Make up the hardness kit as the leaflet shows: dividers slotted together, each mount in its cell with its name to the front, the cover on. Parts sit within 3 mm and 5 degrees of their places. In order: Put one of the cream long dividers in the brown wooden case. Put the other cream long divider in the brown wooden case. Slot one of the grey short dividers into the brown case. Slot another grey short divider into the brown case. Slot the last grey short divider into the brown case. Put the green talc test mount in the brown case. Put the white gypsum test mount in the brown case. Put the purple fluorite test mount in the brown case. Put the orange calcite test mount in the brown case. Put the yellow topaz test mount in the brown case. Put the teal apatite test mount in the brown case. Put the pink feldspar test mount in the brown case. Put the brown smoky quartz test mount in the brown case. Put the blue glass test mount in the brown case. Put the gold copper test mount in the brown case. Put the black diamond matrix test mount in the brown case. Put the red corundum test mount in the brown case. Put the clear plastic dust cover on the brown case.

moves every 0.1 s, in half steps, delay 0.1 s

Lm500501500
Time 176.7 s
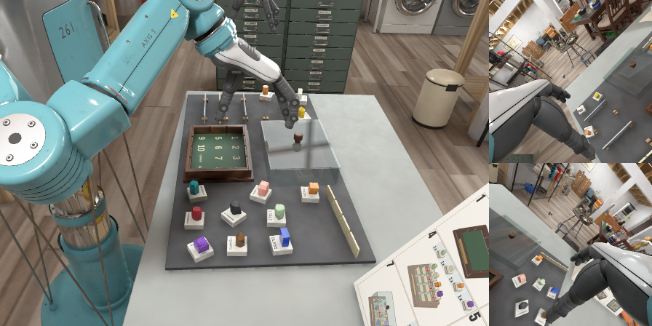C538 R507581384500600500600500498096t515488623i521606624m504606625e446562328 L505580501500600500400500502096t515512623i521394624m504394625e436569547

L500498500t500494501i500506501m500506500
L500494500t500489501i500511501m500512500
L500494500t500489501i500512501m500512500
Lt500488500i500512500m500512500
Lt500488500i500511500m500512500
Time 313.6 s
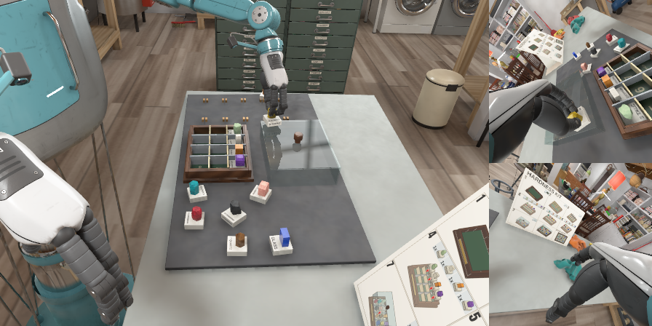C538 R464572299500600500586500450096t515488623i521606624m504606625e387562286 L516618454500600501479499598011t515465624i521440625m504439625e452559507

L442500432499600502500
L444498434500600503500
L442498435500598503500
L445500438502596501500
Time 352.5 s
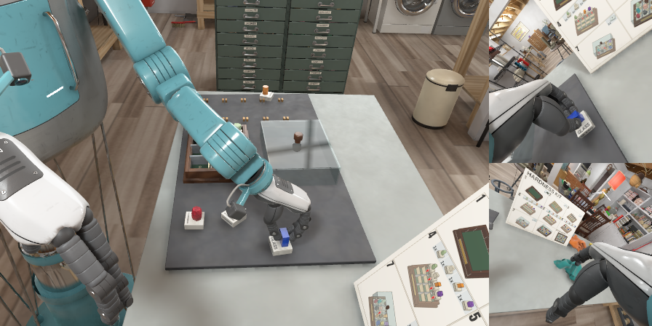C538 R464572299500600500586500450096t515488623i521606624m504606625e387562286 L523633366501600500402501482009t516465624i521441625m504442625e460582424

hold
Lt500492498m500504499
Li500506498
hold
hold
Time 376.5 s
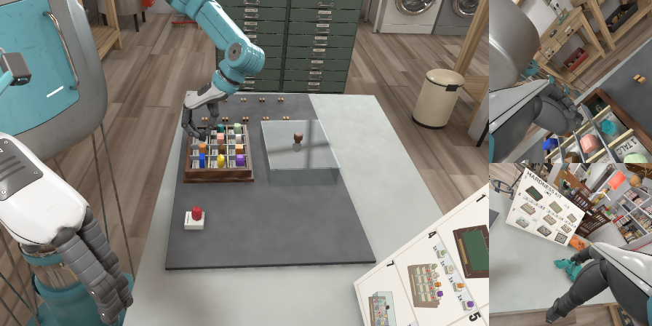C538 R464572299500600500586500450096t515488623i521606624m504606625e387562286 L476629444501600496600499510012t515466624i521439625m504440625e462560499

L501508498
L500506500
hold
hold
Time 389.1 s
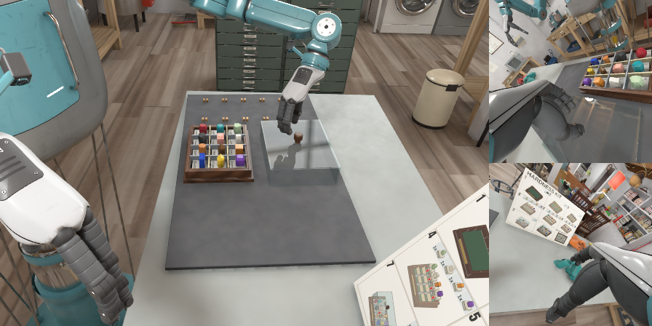C538 R464572299500600500586500450096t515488623i521606624m504606625e387562286 L532618439499600499548501588035t515478624i522428625m504428625e482556478

hold
hold
hold
hold
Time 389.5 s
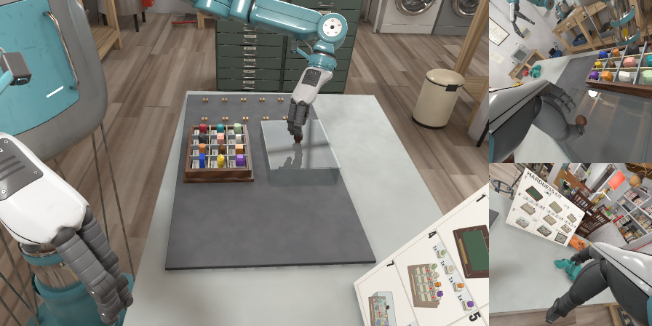C538 R464572299500600500586500450096t515488623i521606624m504606625e387562286 L535618438500600500543500590035t515478624i522428625m504428625e483556476

L502508501500498500500
L502518501
L502526501
L500528500t500497500i500502500m500503500
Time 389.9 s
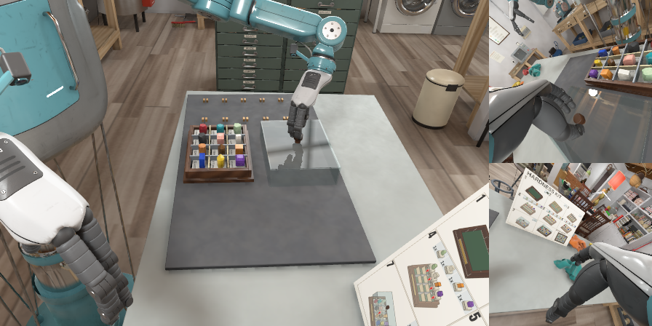C538 R464572299500600500586500450096t515488623i521606624m504606625e387562286 L535621438500600500542500591035t515478624i522428625m504428625e483557474

L500522500t500495500i500504500m500505500
L500514500
L500508500t500501500i500499500m500501500
Lt500496500i499502500m500502500
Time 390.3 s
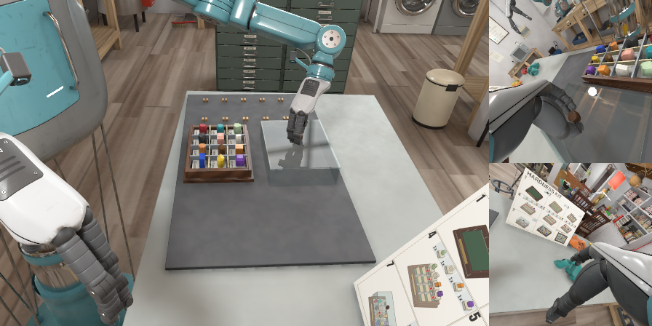C538 R464572299500600500586500450096t515488623i521606624m504606625e387562286 L535625438500600500542500591028t515474624i522431625m504432625e484558472

L500500500t500499500i500501500m500501500
Lt500498500
Lt500493498i500505499m500504499
Lt500497500i500504500m500505500
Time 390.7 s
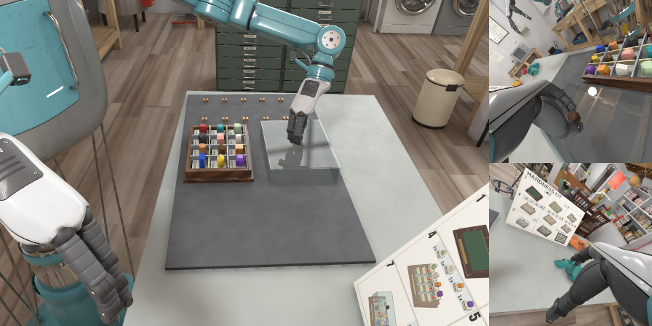C538 R464572299500600500586500450096t515488623i521606624m504606625e387562286 L535625438500600500542500591023t515472624i521433625m504434625e484558472

Lm500505500
Lt500500501i500502501m500504500
Lt500498501i500503501m500499500
Lt500497500i500504500m500499500
Lt499500500i500501500m500501500
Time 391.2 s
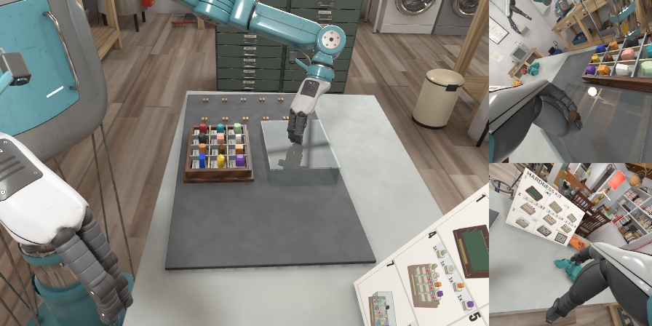C538 R464572299500600500586500450096t515488623i521606624m504606625e387562286 L535625438500600500542500591018t515469624i521437626m504437625e484558472

Lt500494498i499506498m500504499
Lt501487496i499510497m500506498
Lt502482494i499513495m500507497
Lt501489497i500509497m500504498
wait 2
L500476500
L497450500
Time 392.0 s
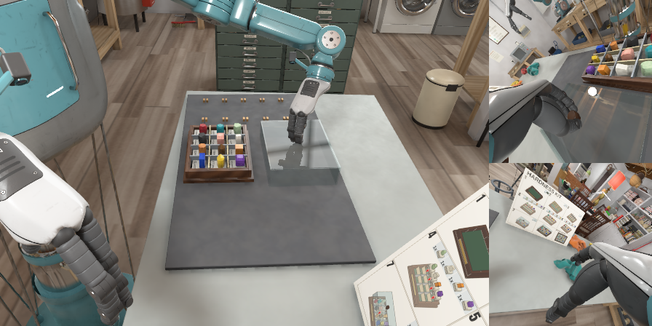C538 R464572299500600500586500450096t515488623i521606624m504606625e387562286 L535623438500600500542500591014t515468624i522439625m504439625e483557473

L480426502t501488496
L453416502i499508497e471472586
L416436502t502486496i499509497m501505499e452466606
L384464504t502484495i499511496m501506498e441456610
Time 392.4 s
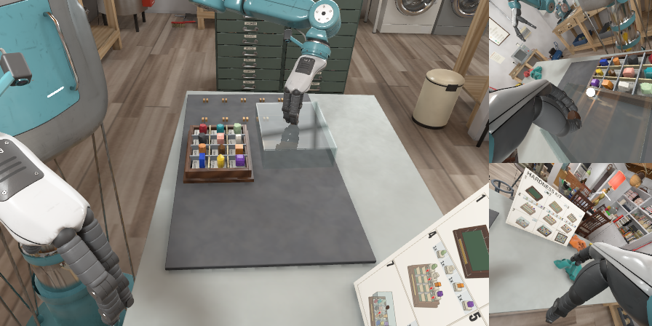C538 R464572299500600500586500450096t515488623i521606624m504606625e387563286 L526609438501600500542499591014t515468624i522439625m504439625e477552490

L363486504499502502500
L354498502
L362514501497502503500
L380528503
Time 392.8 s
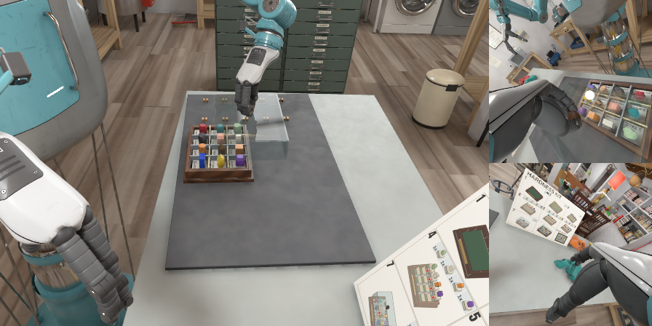C538 R464572299500600500586500450096t515488623i521606624m504606625e387562286 L498608439501600501543499590014t515467624i522439625m504439625e466537508

L419534502
L457528501
L486518498
hold
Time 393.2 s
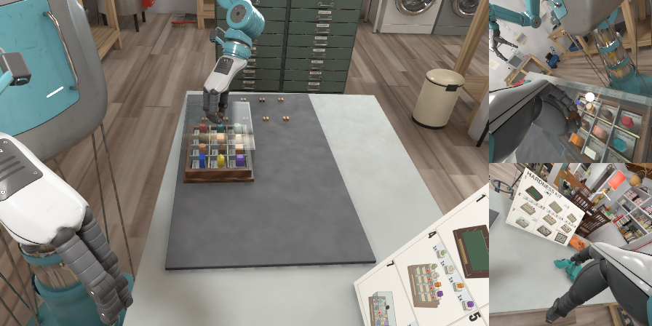C538 R464572299500600500586500450096t515488623i521606624m504606625e387562286 L486614439500600500543500590014t515467624i522439625m504439625e464532510

hold
hold
hold
hold
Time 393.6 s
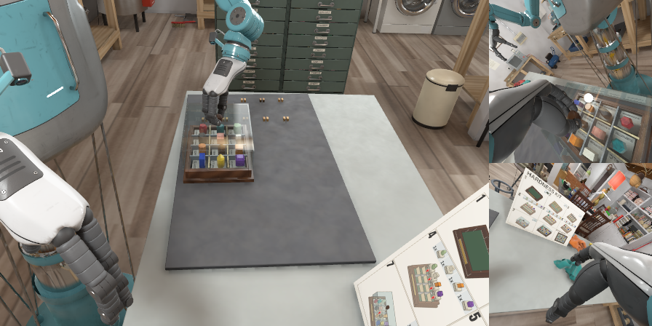C538 R464572299500600500586500450096t515488623i521606624m504606625e387562286 L486614439499600500543501590014t515467624i522439625m504439625e464532510

hold
L499500502498500499500
L499502502498500496500
L499506502498500496500
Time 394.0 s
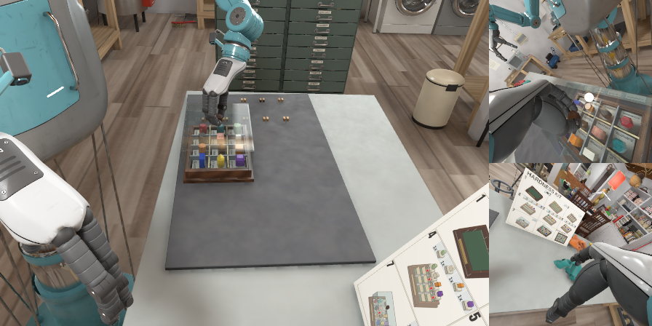C538 R464572299500600500586500450096t515488623i521606624m504606625e387562286 L486615439501600499543501590014t515467624i522439625m504439625e464532510

L499510502
L500512500
L500510500
L500508500
